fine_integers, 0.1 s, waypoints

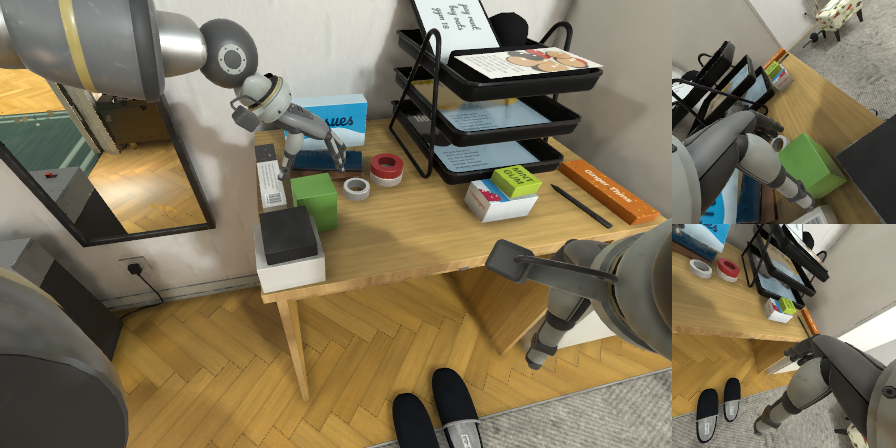R 577 -44 896, 0 0 -100, 100 0 0, 81, tips 13 -10 103, 18 89 104, 3 90 105, -11 90 102, -24 88 86. L 678 304 862, -2 2 -100, -77 64 3, 81, tips 13 10 103, 18 -89 104, 3 -89 105, -10 -90 102, -24 -88 86. Camera 353 44 1156, 59 38 -71, 55 -84 0
57714,-4384,89621,22202,22216,37,8060,1253,-1035,10329,1775,8899,10427,330,8962,10528,-1055,8990,10218,-2367,8784,8576,67756,30360,86155,13213,-28334,-393,8060,1257,1031,10326,1777,-8917,10418,302,-8942,10534,-1037,-9018,10222,-2369,-8825,8551

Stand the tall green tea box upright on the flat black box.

57705,-4379,89599,22216,22216,-8,8060,1252,-1034,10329,1776,8898,10428,330,8961,10529,-1056,8989,10218,-2368,8783,8577,67670,30333,84254,13105,-28420,-384,8060,1335,1015,10385,1770,-8869,10466,307,-8960,10531,-1031,-9013,10226,-2364,-8842,8560
